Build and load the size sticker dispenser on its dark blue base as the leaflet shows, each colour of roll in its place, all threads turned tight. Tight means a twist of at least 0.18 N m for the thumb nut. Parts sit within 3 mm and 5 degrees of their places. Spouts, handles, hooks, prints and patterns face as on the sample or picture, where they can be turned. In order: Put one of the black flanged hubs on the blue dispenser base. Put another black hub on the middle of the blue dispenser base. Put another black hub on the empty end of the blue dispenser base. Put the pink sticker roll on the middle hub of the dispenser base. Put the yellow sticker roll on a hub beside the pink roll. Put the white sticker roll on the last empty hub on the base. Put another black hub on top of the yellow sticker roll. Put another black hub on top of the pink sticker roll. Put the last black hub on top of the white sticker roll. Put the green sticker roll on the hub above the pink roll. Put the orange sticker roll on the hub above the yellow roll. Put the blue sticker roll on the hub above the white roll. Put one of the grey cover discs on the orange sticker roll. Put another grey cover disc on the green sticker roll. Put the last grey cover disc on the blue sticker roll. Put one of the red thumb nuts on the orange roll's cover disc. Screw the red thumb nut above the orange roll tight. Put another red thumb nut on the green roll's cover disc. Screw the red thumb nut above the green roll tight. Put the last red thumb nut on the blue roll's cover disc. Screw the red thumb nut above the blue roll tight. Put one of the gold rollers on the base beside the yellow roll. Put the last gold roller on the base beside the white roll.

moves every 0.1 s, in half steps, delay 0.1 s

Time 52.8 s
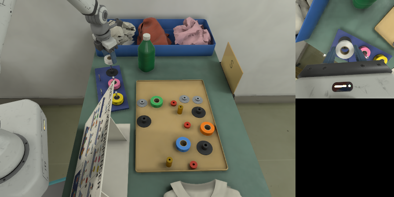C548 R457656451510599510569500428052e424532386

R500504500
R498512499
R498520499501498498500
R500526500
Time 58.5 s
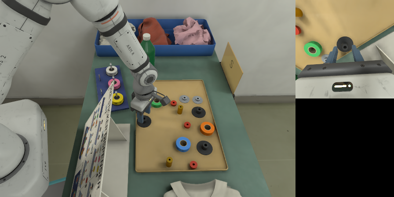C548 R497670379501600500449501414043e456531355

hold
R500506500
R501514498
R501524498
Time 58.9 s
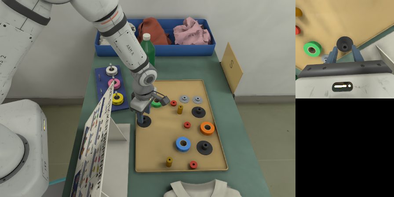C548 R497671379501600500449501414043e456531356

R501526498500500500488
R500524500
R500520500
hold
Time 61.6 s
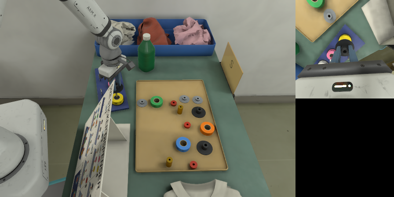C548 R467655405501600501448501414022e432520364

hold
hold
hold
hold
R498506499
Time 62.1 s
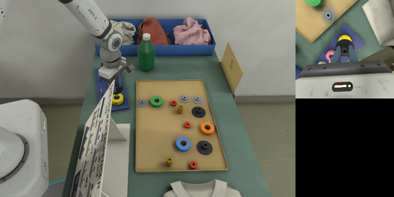C548 R467657405500600501448501415022e433521366

R498514499498500499500
R498518499495500501500
R499516502494500503500
R501512503493500505500
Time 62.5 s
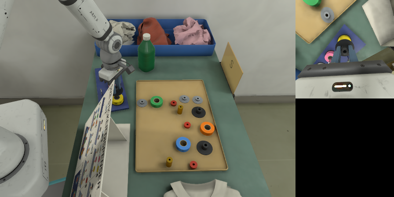C548 R467660405500600499448499415022e434523367

R502510504494500503500
R502510501496500502500
R502512501
R500514500506500497500
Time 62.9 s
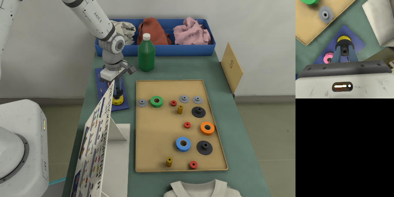C548 R467662405498600495448495415022e436525370

R498512499511500493500
hold
hold
hold
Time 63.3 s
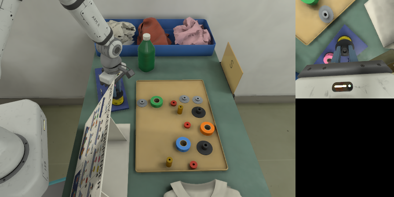C548 R467664405501600500448501415022e436525370

R500508500
R500514500
R500522500
R500522500
R498518499
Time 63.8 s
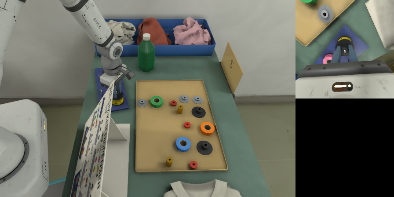C548 R467666405501600500448500415022e437527371

R500512500500500500517
R500506500
hold
hold
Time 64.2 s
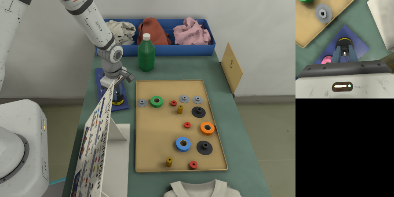C548 R467669405501600500448500415026e439529372

hold
hold
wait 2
R500488500
R500472500
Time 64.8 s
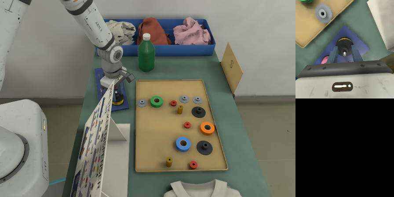C548 R467669405501600500448500415039e439529372

R503448499502496501500
R508432498500492500500
R534436494500486500500
R562454489500480500500
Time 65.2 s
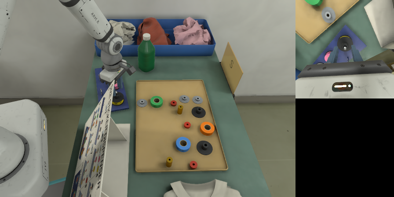C548 R468658405501600500451501413039e435523368

R591480486500474500500
R607498483500470500500
R615510481500466500500
R615514481500464500503
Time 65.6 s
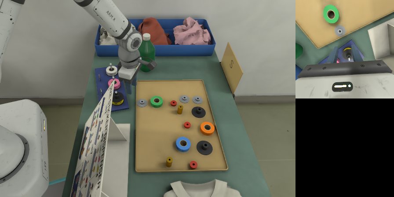C548 R487655402500600501469501405039e440524363

R615514481500462500500
R612514482500462500500
R615514481501462498500
R615516481499462497500
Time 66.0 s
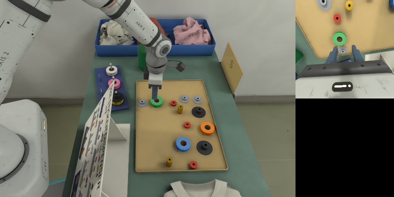C548 R510658398500600501494501400042e454533361

R615514481499462497500
R612516482500462500500
R612516482500466500500
R611522484500468500500
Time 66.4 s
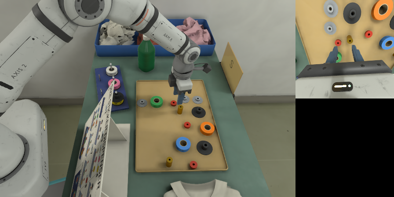C548 R533661394500600501521501402042e466545360

R601528485501472498500
R587534486501476498500
R556532491499486497500
R525528496
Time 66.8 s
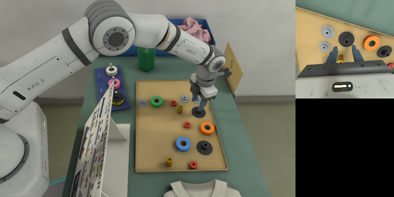C548 R553666391500600501539501408042e477561358

R507516500
hold
R500500500
hold
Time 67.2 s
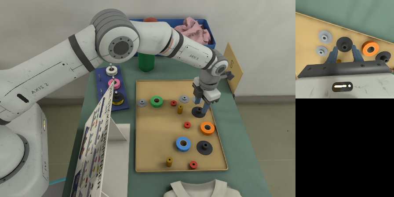C548 R555670391501600500539500408042e480567358

hold
hold
R500506500
R500514500
R500524500
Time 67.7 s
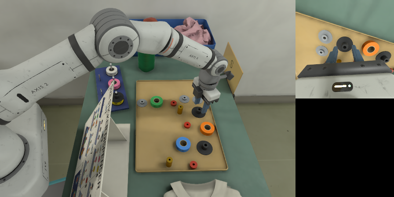C548 R555669391501600500539500408042e480567358

R500526500500498500489
R500524500
R500520500
R498512499
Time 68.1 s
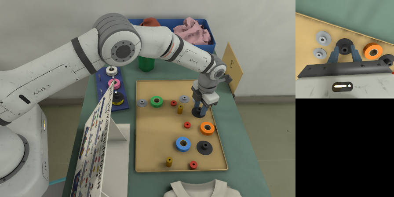C548 R555675391501600500540500408031e481570359

hold
hold
R500498500500500500487
hold
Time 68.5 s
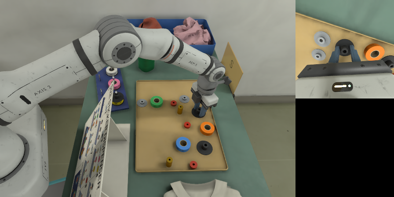C548 R555676391501600500540500408031e481571359

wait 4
R500500500500500500495
hold
hold
R500486500
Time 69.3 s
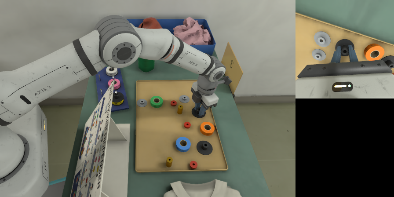C548 R555676391501600500540500408022e481571359

R496470502
R482444508
R461430515
R434430526
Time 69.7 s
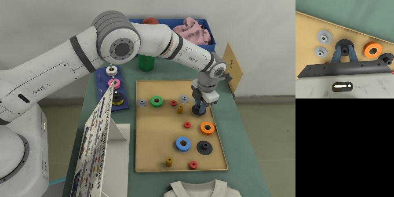C548 R553671391501600500540500408022e479566359

R410446536500498500500
R395464541
R390476542501498503500
R389482544501498503500
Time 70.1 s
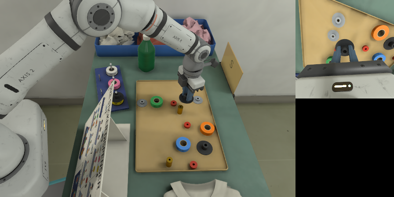C548 R537660398501600500541500409022e469549361

R389486544499496502500
R389486544
R389486544500498500500
R389486544502498501500
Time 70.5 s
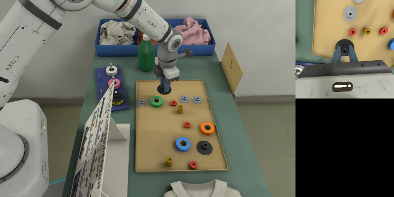C548 R515657407501600500543500410022e457538366

R389486544502496501500
R389486544
R389486544
R389488544499498502500
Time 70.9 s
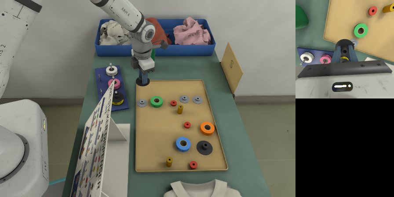C548 R492654416501600501544500410022e444530369

R392492543
R398502540
R410512536502498501500
R439520525
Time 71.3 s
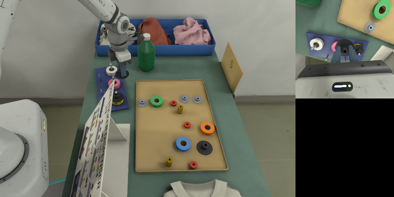C548 R470653425501600500545500411022e433526374

R470522512
R491516504
hold
hold
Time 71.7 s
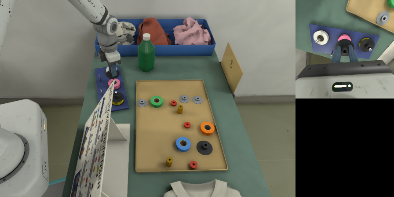C548 R462657428500600501546501411022e430527377

hold
R500508500
R500514500
R500518500497500498500
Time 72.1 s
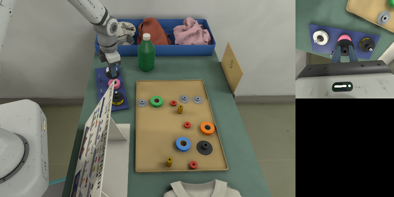C548 R462657428500600501546501411022e430527377

R500516500493500496500
R498512503491500495500
R498512503493500496500
R499512502
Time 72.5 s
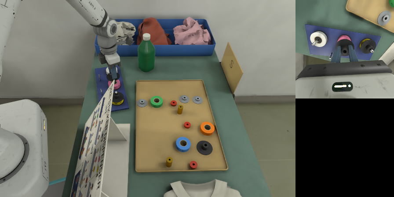C548 R462661428503600497546496411022e430530380

R499512502
R500512500507500504500
R501512498510500506500
R501508498509500505500
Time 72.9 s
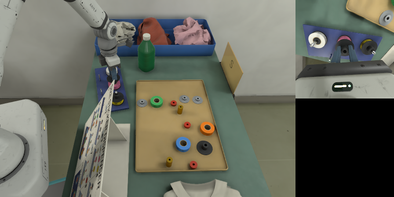C548 R462663428502600497546496411022e431531382

hold
hold
R500506500
R500512500
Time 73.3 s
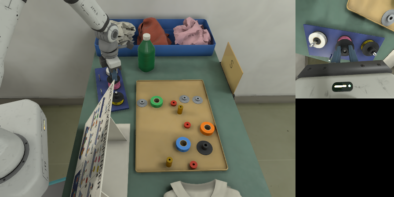C548 R462664428500600501546500411022e432531381

R500520500
R500522500
R500520500
R500512500500500500517
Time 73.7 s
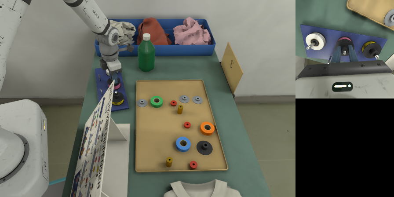C548 R462668428500600500546500411022e433533383

R500506500
hold
hold
hold
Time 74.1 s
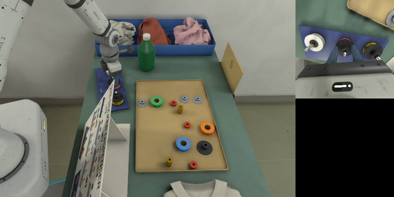C548 R462669428500600500546500411039e433535383

hold
R498488499
R498472499
R501448498
R506432497
R530434485
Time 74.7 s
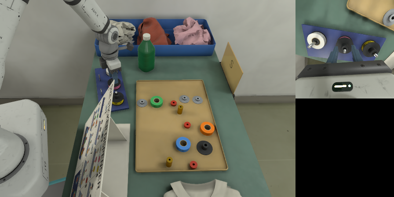C548 R462664428500600500546500411039e432531381

R554450471
R579476456500498500500
R593494448
R599506442
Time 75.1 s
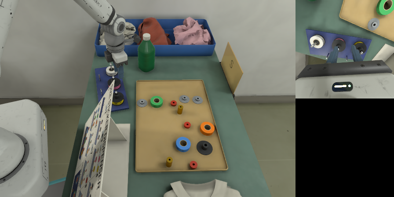C548 R469654424500600501546500411039e434526373

R599508442500500500503
R596510438500498500500
R595510435
R595512432
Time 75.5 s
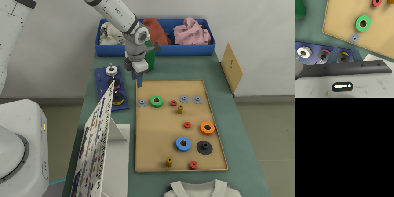C548 R491655411500600501547501412042e444529367

R593512431
R590510429
R586510427498498499500
R585510425
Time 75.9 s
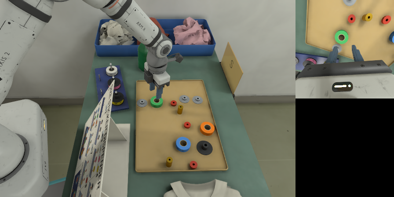C548 R510658397500600501548501412042e455534361

R585510422
R582510418501500498500
R579510416501498498500
R575510414
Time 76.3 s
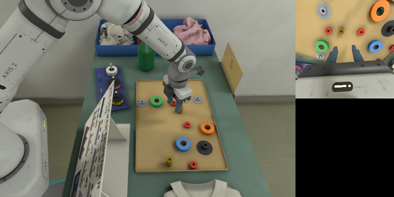C548 R527660381500600501548501413042e465539353

R573510413
R570512411
R569516413
R561524420
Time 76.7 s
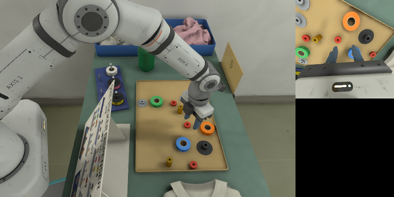C548 R542662364500600501549501413042e473545343

R554530432498498499500
R534532457
R517528480
R503516495
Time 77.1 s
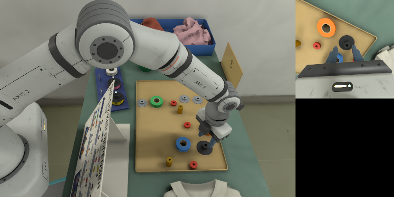C548 R552667351500600500550500413042e480553336

hold
hold
hold
hold
R500506500
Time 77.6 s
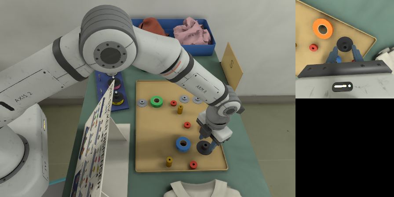C548 R554670349501600500550500413042e481555336

R498514499
R498524499
R499526497500500500489
R501524498
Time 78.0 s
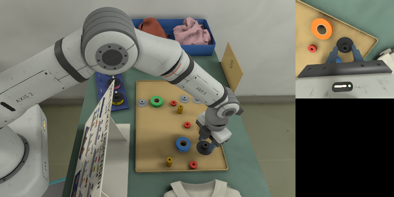C548 R553672349501600500550500413042e481556336

R500520500
hold
hold
R500498500
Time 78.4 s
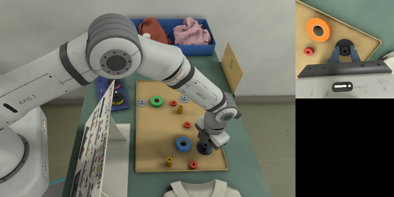C548 R553676349501600500550500413031e483559336

R500500500500500500487
hold
hold
hold
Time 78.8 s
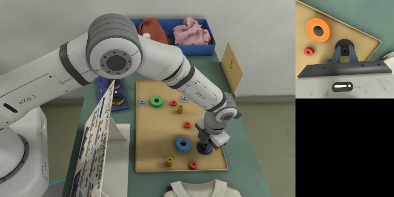C548 R553676349501600500550500413022e483559336

R500500500500500500495
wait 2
R500486500
R495472504
R478454522
R456448544
R437452565
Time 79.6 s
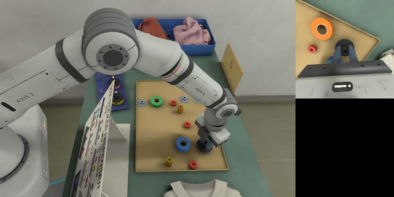C548 R552672351501600500550500413022e481555337

R424464579
R418476586502498501500
R417482588
R418484586500498500500
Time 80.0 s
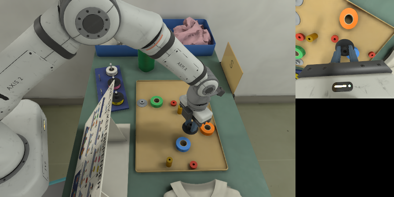C548 R540664363501600500550499413022e471543345

R418486586500498500500
R417486588
R418486586501498503500
R418484586
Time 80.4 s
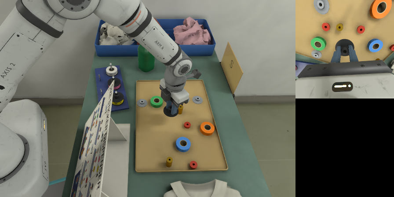C548 R521661383501600500551500414022e462537354

R418486586502496501500
R417486588
R418486586500498500500
R418486586500498500500
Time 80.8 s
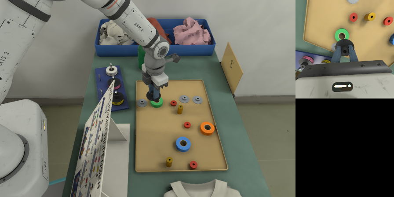C548 R506659398501600501553500415022e452532363

R418486586
R418486586
R418484586502498501500
R418486586
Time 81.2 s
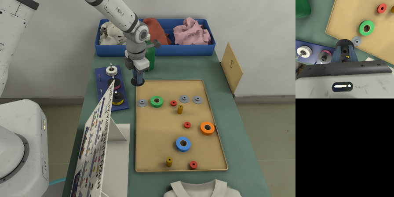C548 R487656418501600500554500416022e442530371

R417486588500498500500
R417488588499498502500
R418492586
R425500581502498501500
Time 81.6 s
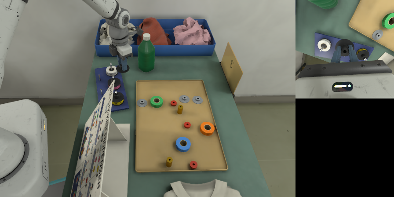C548 R470653436501600500555500417022e433531380

R434510570
R454520547
R477522524
R493516508
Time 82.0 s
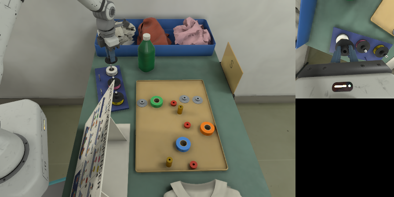C548 R458654449500600501556500417022e426534387

R499506502
hold
hold
hold
R500506500
